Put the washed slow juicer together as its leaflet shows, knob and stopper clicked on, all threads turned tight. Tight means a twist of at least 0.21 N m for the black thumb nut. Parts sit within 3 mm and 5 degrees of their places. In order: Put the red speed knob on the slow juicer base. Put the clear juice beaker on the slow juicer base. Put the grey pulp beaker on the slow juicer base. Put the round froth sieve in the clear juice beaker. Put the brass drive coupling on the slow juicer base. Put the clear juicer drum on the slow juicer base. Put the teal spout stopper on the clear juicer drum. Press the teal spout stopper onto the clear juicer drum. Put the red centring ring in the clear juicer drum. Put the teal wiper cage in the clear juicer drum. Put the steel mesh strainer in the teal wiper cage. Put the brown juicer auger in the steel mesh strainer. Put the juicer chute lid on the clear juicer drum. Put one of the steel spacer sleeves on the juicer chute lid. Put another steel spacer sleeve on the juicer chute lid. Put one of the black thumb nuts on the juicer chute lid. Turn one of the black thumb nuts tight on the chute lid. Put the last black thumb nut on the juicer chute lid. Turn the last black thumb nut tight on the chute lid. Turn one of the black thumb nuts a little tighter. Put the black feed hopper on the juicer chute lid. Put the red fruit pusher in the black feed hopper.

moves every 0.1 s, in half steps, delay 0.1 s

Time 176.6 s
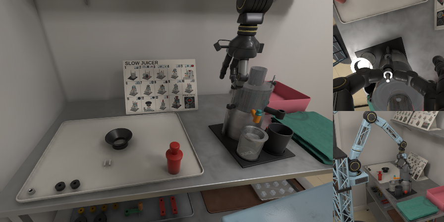C531 R571563406500600500510500599017t500478658i530600674m500518660r470601674e577418318

R499484498t500497500i500516490r500516490
R495472497i500516489r500516489
R476472488i500513490r500513491
R451482480m500501500r500508493
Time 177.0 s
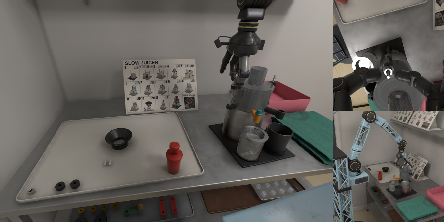C531 R570559405500600500510500599026t500474658i530617663m500523660r470617663e577417316

R423502469498502501500t500496500i500505495m500504500r500505495
R406514462500504500500t500493500i500503498m500508500r500503497
R399526458500506500500t500490501m500510500
R396530456500508500500t500489505m500511505
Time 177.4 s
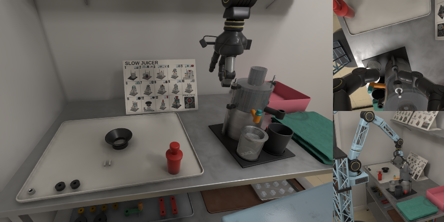C531 R554560399500600500512500599035t500470658i530624657m500528660r470624657e574416313

R397534458498512501500t500488510m500511510
R397536458499514502500t500489513m500507512
R396536456501514502500t500489513m500507511
R396536456501514502500m500508508
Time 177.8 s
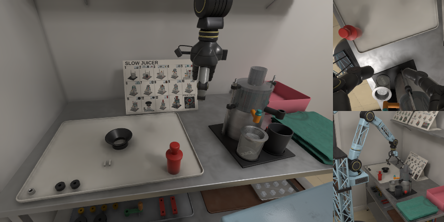C531 R533567390500600500521500598062t500456669i530624657m500541672r470625657e566417313

R397534458500514500500
R397536458500514500500
R397536458501514502500
R399536458501514502500t500500499
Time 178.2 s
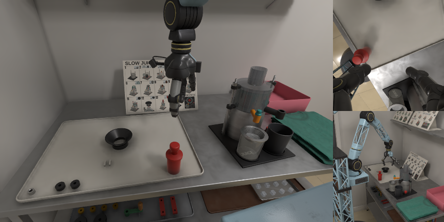C531 R512575382501600500531500595076t500449677i530624657m500549678r470625657e555420315

R399536458501514502500
R397536458501514502500
R397534458501514502500
R399536458501514502500
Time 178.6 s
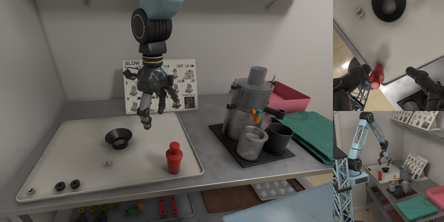C531 R491582373501600500540500592076t500450676i530624657m500549678r470625657e543425316

R399536458501514502500e436532501
R396536456500514500500
R397534458501514502500
R396536456501514502500
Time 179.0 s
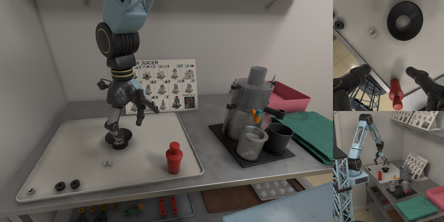C531 R471589365501600500549500587076t500450676i530624657m500549678r470625657e529431315

R399536458499514502500
R399536458499514502500
R397536458501514502500
R396534456501514502500
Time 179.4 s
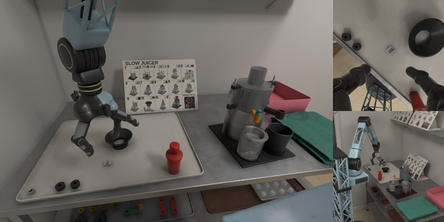C531 R450597356500600499558500581076t500450676i530624657m500549678r470625657e514439313

R396534456501514502500
R399536459501512502500
R399536458501510502500
R399536458501510502500
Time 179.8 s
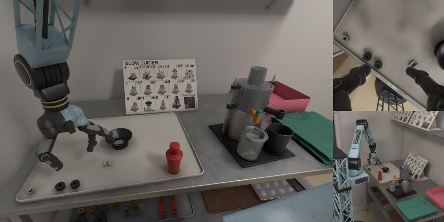C531 R429604348500600500566500576076t500450676i530624657m500549678r470625657e500450308

R406534460
R416532465501504502500
R432528473
R449524481501502502500
